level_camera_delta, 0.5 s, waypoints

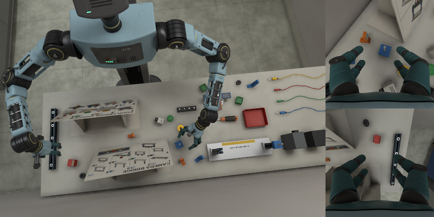R -531 1074 43, 1 99 -12, -100 -1 -10, 59, tips 19 -38 131, 19 37 131, -19 38 131, -19 -37 131. L 143 1214 109, -42 76 -49, -66 11 74, 71, tips 18 44 131, 19 -43 131, -19 -44 131, -19 43 131. Base. Camera 1315, 1 97 24, 100 -1 0

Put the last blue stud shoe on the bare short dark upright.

R500500500t500499500i500501500m500500500r500499500 L470520494497520500501t500501500i500500500m500500500r500501500 B500500500
